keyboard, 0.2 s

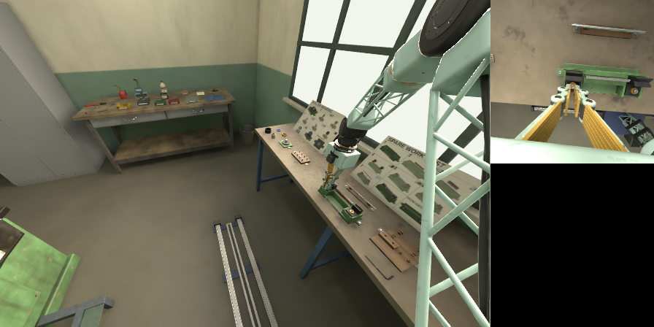R 450 652 624, 0 100 0, 27 0 -96, 8. Base. Camera 728, 0 63 78, 100 0 0

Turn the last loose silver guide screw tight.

> x8
